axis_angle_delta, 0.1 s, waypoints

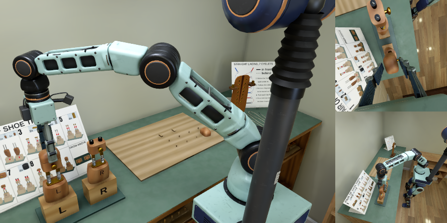R 465 450 290, -1 1 -100, -100 0 1, 56. Base. Camera -309 594 811, 69 -55 -47, -61 -79 3

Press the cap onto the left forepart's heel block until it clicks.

position: 0.0 0.0 1.5
base: 0.0 0.0 0.0
